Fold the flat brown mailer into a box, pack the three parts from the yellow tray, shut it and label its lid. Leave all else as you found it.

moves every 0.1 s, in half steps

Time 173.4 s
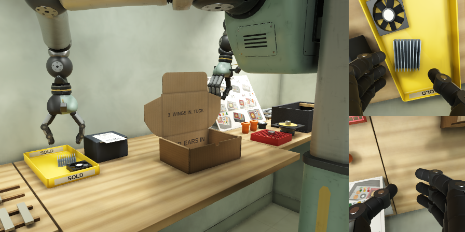C511 R548534544487599491421485440027t500476645i523521646m500521646r477522647e628439550 L409561461500600500408500460064t500542645i523460647m500460647r477460647e434462397

Li500499500r500499500
hold
hold
L499492499500534500500t500503500i500496500m500496500r500496500
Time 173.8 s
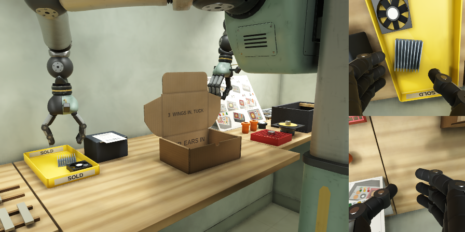C511 R548534544487599491421485440027t500476645i523521646m500521646r477522647e628439550 L409561461500600500410500457065t500542645i523460647m500460647r477460647e434462397

L496488496500568500500t500507500i500493500m500493500r500493500
L493486495500580500500t500507500i500492500m500493500r500493500
L493488495500584500500t500506500i500495500m500495500r500495500e498480510
L494492497500582500500
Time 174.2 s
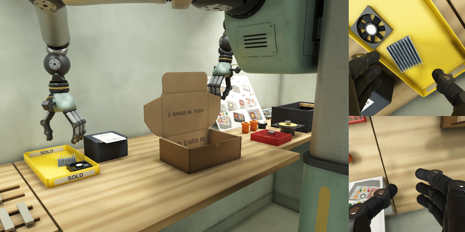C511 R548534544487599491421485440027t500476645i523521646m500521646r477522647e628439550 L407559460500600500402500519079t500549645i523452647m500453647r477452647e434459397

L494494497500582503500
L493498495501584501500
L492504494500584500500
L490510492499582501500
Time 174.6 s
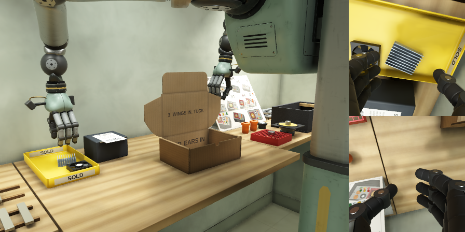C511 R548534544487599491421485440027t500476645i523521646m500521646r477522647e628439550 L405559460500600500431500572080t500550645i523452647m500452647r477452647e434457397

L490512495499576501500
L494508497500550500500
hold
hold
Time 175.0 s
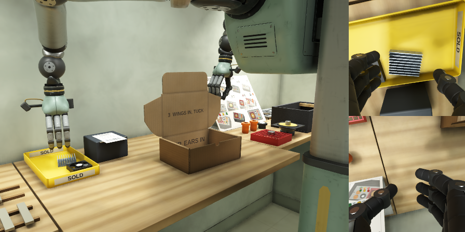C511 R548534544487599491421485440027t500476645i523521646m500521646r477522647e628439550 L404561459501600500455500589080t500550645i523452647m500452647r477452647e434456399

L503498497
L504498499500494500500t500497500i500502500m500501500r500501500
L506494500500466500500t500494500i500505500m500505500r500505500e501498507
L507488502500434500500
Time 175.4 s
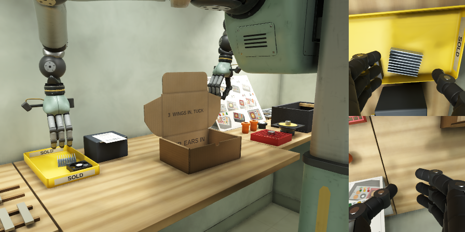C511 R548534544487599491421485440027t500476645i523521646m500521646r477522647e628439550 L404560459500600500440500580075t500547645i523455647m500454647r477454647e434456399

L510486502500420500500i500505500m500505500r500505500
L511490501500418500500i500504500m500504500r500504500
L510492502500418500500
L510494502500418500500t500497500r500502500
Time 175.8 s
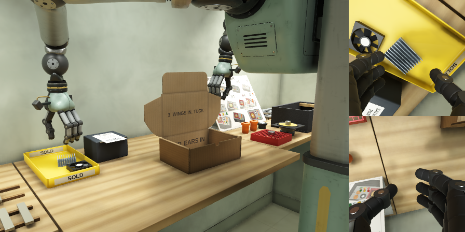C511 R548534544487599491421485440027t500476645i523521646m500521646r477522647e628439550 L406558460500600500405500531068t500544645i523459647m500459647r477458647e434458397

L510498502500418500500t500495500i500503500m500503500r500503500
L513504502501418499500t500499500i500501500m500501500r500501500
L513510502501416499500t500497500i500502500m500502500r500502500e500512506
L513514502500422500500t500501500i500499500m500499500r500499500
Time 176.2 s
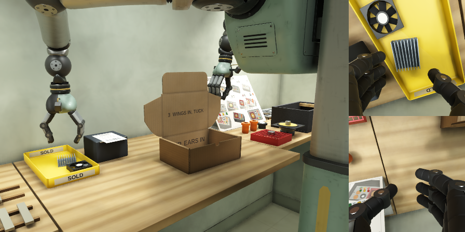C511 R548534544487599491421485440027t500476645i523521646m500521646r477522647e628439550 L408560461500600500404500471064t500542645i523460647m500460647r477460647e434461397

L508508503500452500500
L504502502500482500500t500501500m500499500r500499500
hold
hold
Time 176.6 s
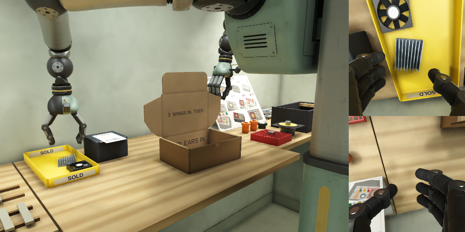C511 R548534544487599491421484440027t500476645i523521646m500521646r477522647e628439550 L409561461500600500410500457065t500542645i523460647m500460647r477459647e434462397

L499492496500536500500t500502500i500498500m500498500r500498500
L496488496500570500500t500505500i500495500m500495500r500495500
L493486495501582501500t500508500i500492500m500492500r500492500
L493488495500584500500
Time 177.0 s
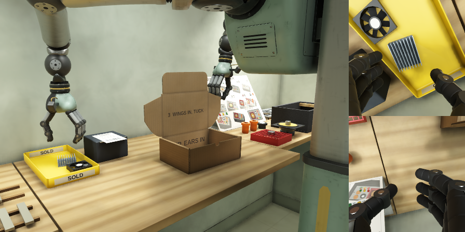C511 R548534544487599491421485440027t500476645i523521646m500521646r477522647e628439550 L407559461500600501400500505075t500547645i523454647m500454647r477454647e434460397

L496492496499584501500
L494494497499584501500e499482514
L493498495500584500500
L490502495501582501500
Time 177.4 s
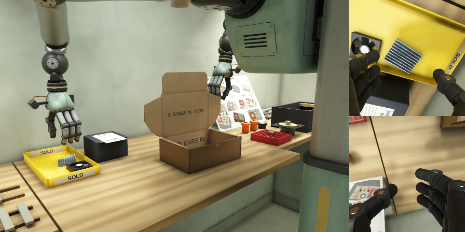C511 R548534544487599491421485440027t500476645i523521646m500521646r477522647e628439550 L406559460500600500422500563080t500550645i523452647m500452647r477452647e434457398

L492512494500584500500
L490512495499578501500
L494508497501548501500
L499502499500518500500
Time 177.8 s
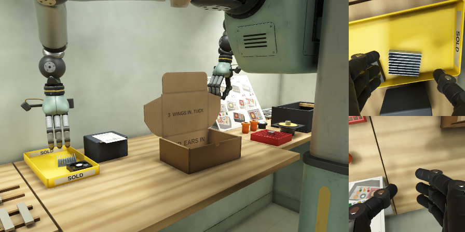C511 R548534544487599491421485440027t500476645i523521646m500521646r477522647e628439550 L404561459500600500457500590081t500550645i523452647m500452647r477452647e434456399

hold
hold
L507492499501464501500t500498500i500502500m500501500r500501500
L510486499501428501500i500501500m500500499r500500499
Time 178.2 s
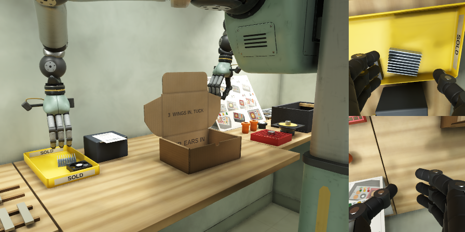C511 R548534544487599491421485440027t500476645i523521646m500521646r477522647e628439550 L404560460500600500442500581080t500549645i523452647m500452647r477452647e434456399

L510486499500414500500t500492500i500504500m500504500r500504500e500506500
L510490502501416499500t500499500i500501500m500501500r500501500e500504503
L511492503501414499500t500499500i500501500m500502500r500502500
L510496502500412500500t500490499i500506500m500507500r500507500
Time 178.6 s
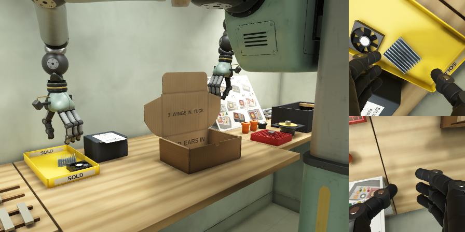C511 R548534544487599491421484440027t500476645i523521646m500521646r477522647e628438550 L406558460500600500405500531075t500546645i523454647m500454647r477454646e434458397

L511500501500416500500t500501500i500501500m500501500r500501500
L513504502501414499500t500498500i500502500m500502500r500502500
L513508502501416499500t500505500i500498500m500498500r500498500
L513514502500420500500
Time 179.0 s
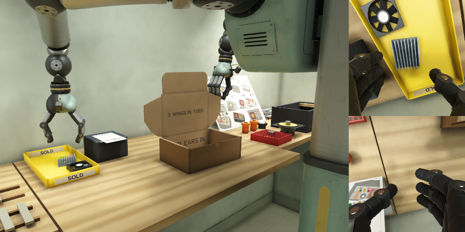C511 R548534544487599491421485440027t500476645i523521646m500521646r477522647e628439550 L408560461500600500403500475070t500544645i523457647m500457647r477457647e434461396

L510510502500450500500
L504502502500482500500
hold
L503498497500500500500
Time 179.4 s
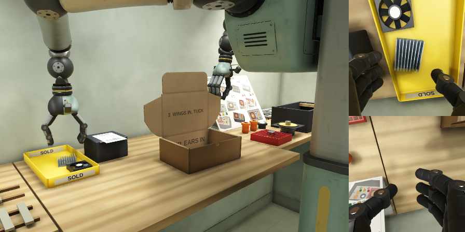C511 R548534544487599491421485440027t500476645i523521646m500521646r477522647e628439550 L409561461500600500411500454073t500547645i523455647m500456647r477456647e434463397

hold
L501496499500506500500t500502500i500498500m500498500r500498500
L497492497500536500500t500504500i500496500m500496500r500496500
L494486497500568500500t500503500e498480510
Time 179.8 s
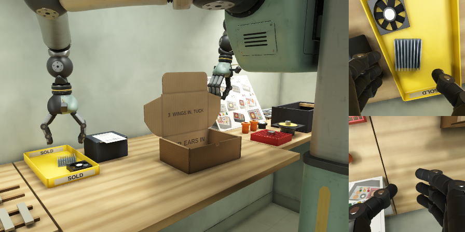C511 R548534544487599491421485440027t500476645i523521646m500521646r477522647e628439550 L409561461500600500407500464076t500548645i523454647m500454647r477454647e434463397

L493486495500582500500
L494486497500586500500
L495492494499586501500
L493496495500586503500
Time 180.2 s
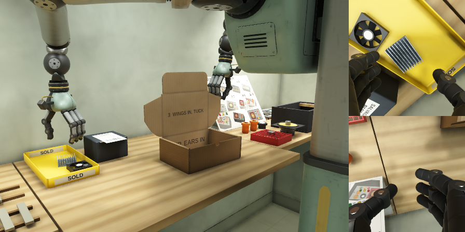C511 R548534544487599491421484440027t500476645i523521646m500521646r477522647e628439550 L407558460500600500403500525080t500549645i523452647m500452647r477452647e434458397

L493500495500588500500
L492502494500586500500
L489508494500586500500e501486516
L490514495500580500500
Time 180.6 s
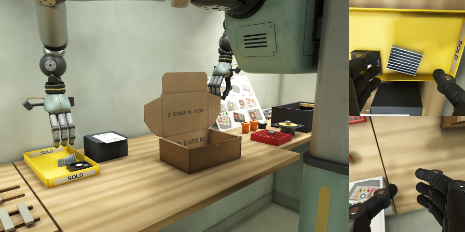C511 R548534544487599491421485440027t500476645i523521646m500521646r477522647e628439550 L405560459501600500438500579080t500549645i523452647m500452647r477452647e434456398

L494508497500550503500
L500502497500518503500
L501498499500502500500
hold
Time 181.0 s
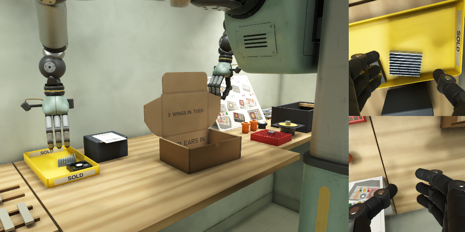C511 R548534544487599491421485440027t500476645i523521646m500521646r477522647e628439550 L404561459500600500457500590080t500549645i523452647m500452647r477452647e434455399

hold
L506492500500464500500t500497500i500502500m500502500r500502500
L510486502500428500500t500494500i500505500m500505500r500505500
L511486501500416500500
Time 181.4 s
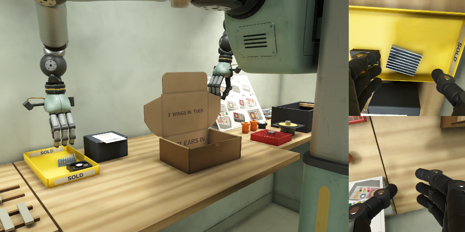C511 R548534544487599491421485440027t500476645i523521646m500521646r477522647e628439550 L405559460500600500430500571074t500546645i523454647m500455647r477455647e434456399

L511490501503414500500t500497500i500505500m500505500r500505500
L510492502501414499500i500504500m500504500r500504500
L508496500500414500500t500499500
L510498502500414500500t500500499i500501500m500501500r500501500
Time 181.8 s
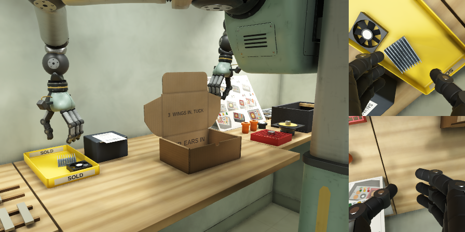C511 R548534544487599491421485440027t500476645i523521646m500521646r477522647e628439550 L406558460500600500401500515068t500545645i523458647m500459647r477459647e434459397

L513504502500414500500t500494500i500503500m500503500r500503500e500510508
Re496504501 L514510503501414499500t500499500i500501500m500501500r500501500
L514514503501420499500t500497500i500502500m500502500r500502500
L508510500500450500500t500501500i500499500m500499500r500499500
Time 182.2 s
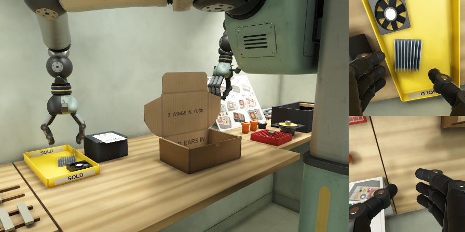C511 R548534544487599491421484440027t500476645i523521646m500521646r477522647e628440550 L409561461500600500410500457064t500542645i523460647m500460647r477460647e434463396

L504500502500482500500t500501500i500499500
Lt500501500i500499500
Lt500499500i500501500
L502498496500506500500t500502500i500498500m500498500r500498500
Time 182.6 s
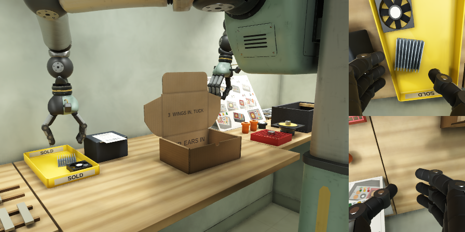C511 R548534544487599491421484440027t500476645i523521646m500521646r477522647e628439550 L409561461500600500411500454065t500542645i523459647m500459647r477459647e434463397

L499492496500536500500t500505500i500495500m500495500r500495500
L496486496500568500500t500508500i500492500m500492500r500493500e498478510
L494486497500584500500r500494500e499478511
L494488497500584503500m500496500e498486507
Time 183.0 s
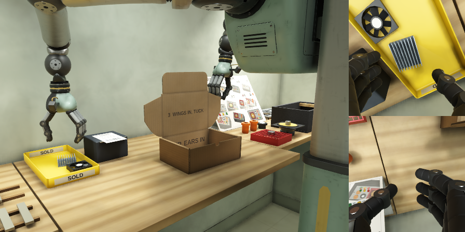C511 R548534544487599491421485440027t500476645i523521646m500521646r477522647e628439550 L408559461500600500400500502079t500549645i523452647m500452647r477453647e434460397

L493492495500584503500e500488506
L493494495500586500500e502484511
L493500495500586500500e499488511
L490504495499586501500
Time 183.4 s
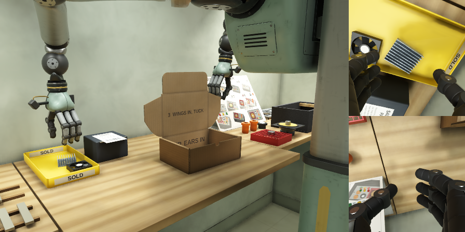C511 R548534544487599491421485440027t500476645i523521646m500521646r477522647e628439550 L406559460500600500421500561081t500550645i523452647m500452647r477452647e434457397

L490510495499586501500
L492512497500580500500
L494508497500550500500
hold
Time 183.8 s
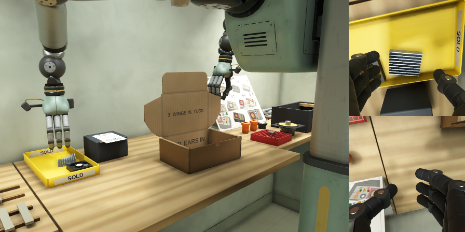C511 R548534544487599491421485440027t500476645i523521646m500521646r477522647e628439550 L404561459501600500456500590081t500550645i523452647m500452647r477452647e434456399

hold
hold
hold
L506492500501464501500t500497500i500502500m500502500r500502500
L508488500501430501500t500494500i500505500m500505500r500505500
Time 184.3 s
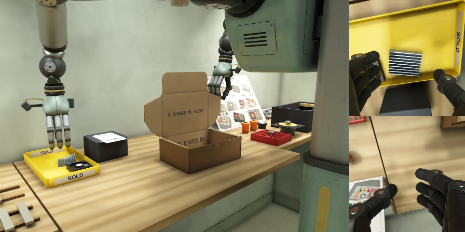C511 R548534544487599491421485440027t500476645i523521646m500521646r477522647e628439550 L404560460500600500449500586080t500550645i523452647m500452647r477452647e434456399

L510488499500416500500
L510490499501416499500t500499500i500501500m500501500r500501500
L510492502501414499500t500492500i500504500m500504500r500504500
L510494502500416500500t500502500i500501500m500501500r500501500e500508506
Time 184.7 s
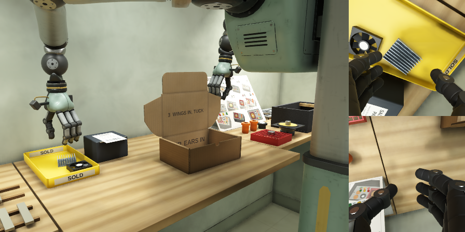C511 R548534544487599491421485440027t500476645i523521646m500521646r477522647e628439550 L406559460500600501411500546073t500546645i523455647m500456647r477456647e434459397

L510500502500416500500t500499500i500502500m500502500e503506506
L511502503501414499500
L513508502501414499500
L511514501500420500500
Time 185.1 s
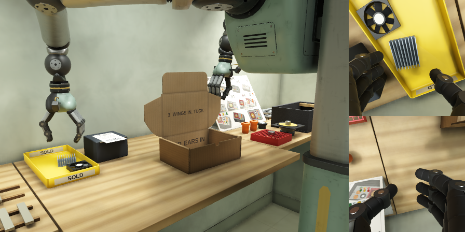C511 R548534544487599491421484440027t500476645i523521646m500521646r477522647e628439550 L408559461500600500403500476069t500544645i523457647m500457647r477457647e434461396

L507510499500452500500
L506502500500482500500
L503498500
hold
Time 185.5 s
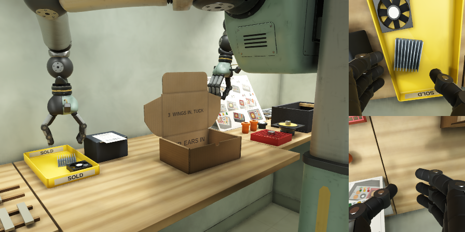C511 R548534544487599491421485440027t500476645i523521646m500521646r477522647e628439550 L409561461500600500411500455069t500544645i523457647m500457647r477457647e434463397

L500498497500506500500t500502500i500498500m500498500r500498500
L497492497500536500500t500505500i500495500m500495500r500495500
L496486498500568500500t500506500i500494500m500494500r500494500
L494486497500582500500r500496500
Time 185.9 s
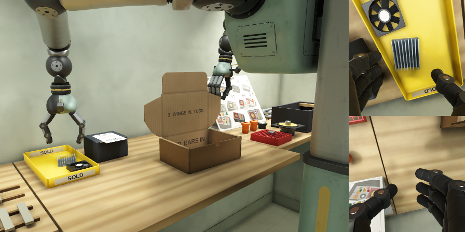C511 R548534544487599491421485440027t500476645i523521646m500521646r477522647e628439550 L408560461500600500402500480076t500547645i523454647m500454647r477454647e434461397

L496490496500584500500i500498500m500498500e500482508
L494490497500586500500e499480511
L494494497499584501500e499482514
L493500495499584501500
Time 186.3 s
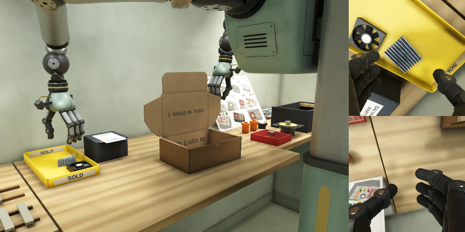C511 R548534544487599491421485440027t500476645i523521646m500521646r477522647e628439550 L406558460500600500409500541080t500550645i523452647m500452647r477452647e434457397

L492504494500584500500
L492510494500584500500
L492512497501580501500
L494508497501550501500
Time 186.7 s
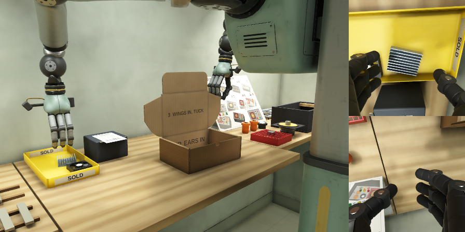C511 R548534544487599491421485440027t500476645i523521646m500521646r477522647e628439550 L404560460500600500444500583081t500550645i523452647m500452647r477452647e434456399

hold
hold
hold
L506492500500466500500t500495500i500503500m500503500r500503500
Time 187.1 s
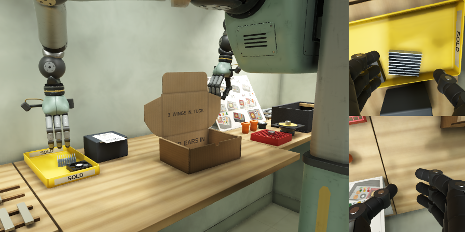C511 R548534544487599491421485440027t500476645i523521646m500521646r477522647e628439550 L404561459500600501456500590081t500550645i523452647m500452647r477452647e434456399

L508486500500430500500t500494500i500505500m500505500r500505500
L510486499500416500500
L510490499500418500500i500505500m500505500r500505500
L510494502500418500500i500504500m500504500r500504500
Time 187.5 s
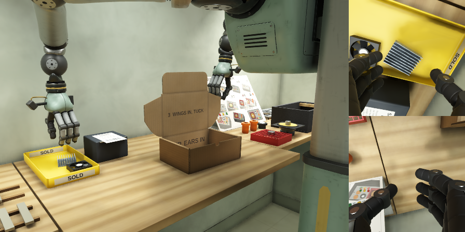C511 R548534544487599491421485440027t500476645i523521646m500521646r477522647e628439550 L405559460500600500419500559072t500545645i523456647m500456647r477456647e434458397

L510496502501416499500e498504504
L510500502501416499500i500501500m500501500r500501500e501506504
L510502502500416500500t500494500i500503500m500503500r500503500
L513510502499416499500t500499500i500501500m500501500r500501500
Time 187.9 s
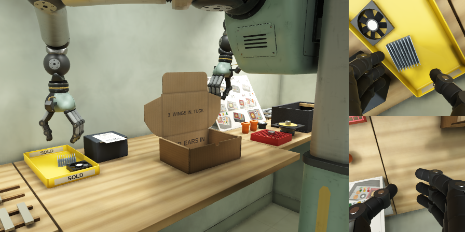C511 R548534544487599491421485440027t500476645i523521646m500521646r477522647e628439550 L407559461500600500400500493067t500544645i523459647m500459647r477459647e434460397

L513512502501424499500t500498500i500502500m500502500r500502500
L508510500500452500500i500499500m500499500r500499500
L504502499500482500500
hold
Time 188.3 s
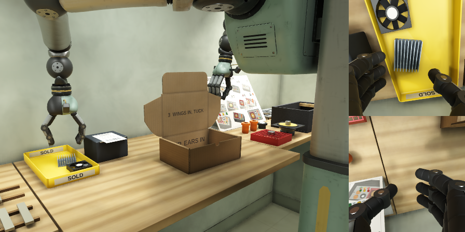C511 R548534544487599491421485440027t500476645i523521646m500521646r477522647e628439550 L409561461500600500410500457064t500542645i523460647m500460647r477460647e434463397

hold
hold
hold
L497492497500534500500t500504500i500497500m500496500r500496500
L496486496500570500500t500507500i500493500m500493500r500493500
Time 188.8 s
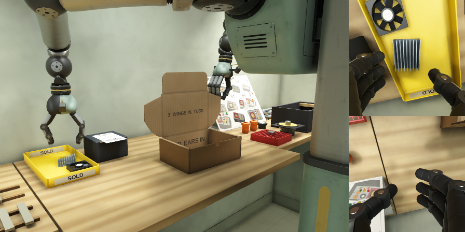C511 R548534544487599491421485440027t500476645i523521646m500521646r477522647e628439550 L408560461500600500404500473068t500543645i523458647m500458647r477458647e434462397

L494486497500584500500t500508500i500493500m500493500r500492500
L494490497500584503500m500495500r500495500
L494492497500582503500i500497500e500482508
L495494494500584500500e500484508
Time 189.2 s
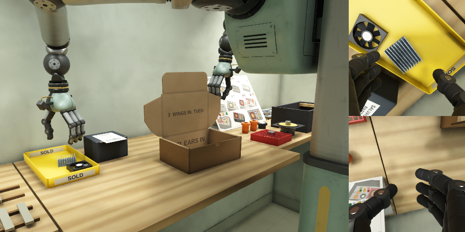C511 R548534544487599491421485440027t500476645i523521646m500521646r477522647e628439550 L406558460500600500406500535080t500550645i523452647m500452647r477452647e434459397

L493498495500584500500e499484511
L492504494500584500500e499490511
L490510495499584501500
L493514495499578501500
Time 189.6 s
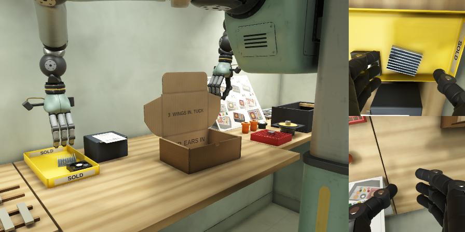C511 R548534544487599491421485440027t500476645i523521646m500521646r477522647e628439550 L404560459500600500444500583080t500550645i523452647m500452647r477452647e434456398

L496508498500550500500
L500502497500518500500
hold
hold
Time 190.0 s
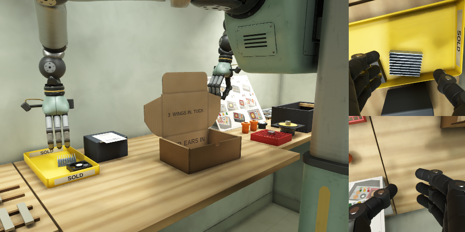C511 R548534544487599491421485440027t500476645i523521646m500521646r477522647e628439550 L404561459500600500457500590080t500550645i523452647m500452647r477452647e434456399

L504490499501464501500t500497500i500501500m500501500r500502500
L508486500500430500500t500494500i500504500m500505500r500505500
L510486502501416499500
L510490502501416499500i500505500m500505500r500505500
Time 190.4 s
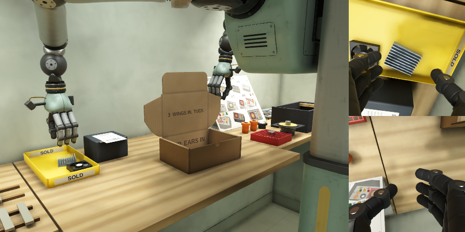C511 R548534544487599491421485440027t500476645i523521646m500521646r477522647e628439550 L405559460500600500420500560072t500545645i523455647m500456647r477456647e434457397

L511494501500416500500i500505500m500504500r500504500
L510494502500416500500e497506506
L511498503500416500500t500497500m500502500
L511502503500416500500t500495500i500502500m500503500r500503500
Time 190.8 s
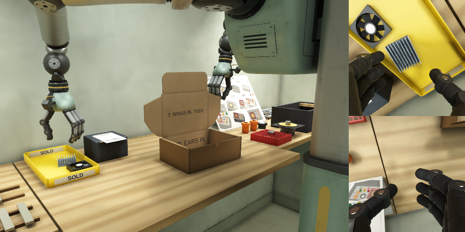C511 R548534544487599491421485440027t500476645i523521646m500521646r477522647e628439550 L407558460500600500400500509068t500544645i523459647m500459647r477459647e434459397

L514512501500416500500t500499500i500501500m500501500r500501500
L513514502501424499500t500497500i500502500m500502500r500502500
L508510500501450499500t500501500i500500499m500499500r500499500
L504502499500480500500i500500499
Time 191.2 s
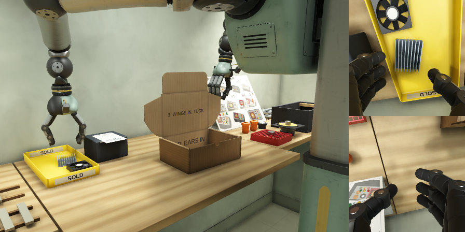C511 R548534544487599491421485440027t500476645i523521646m500521646r477522647e628439550 L409561461500600500410500457064t500542645i523460646m500460647r477460647e434463396

Lt500501500i500499500m500499500
hold
L501498499500506500500t500502500i500498501m500498500r500498500
L497492497500536500500t500505500i500495500m500495500r500495500
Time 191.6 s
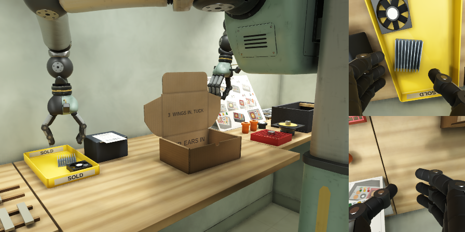C511 R548534544487599491421485440027t500476645i523521646m500521646r477522647e628439550 L409561461500600500408500461066t500543645i523458647m500459647r477459647e434463397

L494486497500566500500t500508500i500493500m500492500r500492500
L494486497500582500500e501476510
L495490494500584500500e498478510
L493490495501582501500
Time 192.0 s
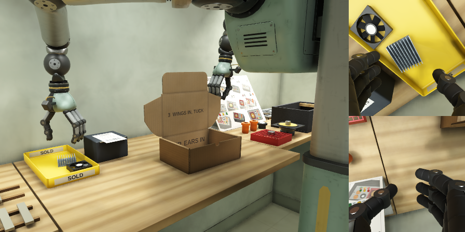C511 R548534544487599491421485440027t500476645i523521646m500521646r477522647e628439550 L407559460500600500402500520080t500549645i523452647m500452647r477452647e434459397

L495496494499584501500
L493498495499584501500
L492504497500584500500
L490510495500582500500
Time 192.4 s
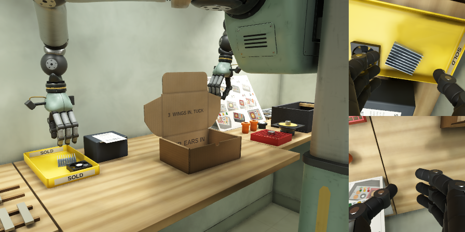C511 R548534544487599491421485440027t500476645i523521646m500521646r477522647e628439550 L405559460501600500432500573081t500550645i523452647m500452647r477452647e434457398

L492514494500578500500
L494508497501550501500
L499500499501518501500
hold
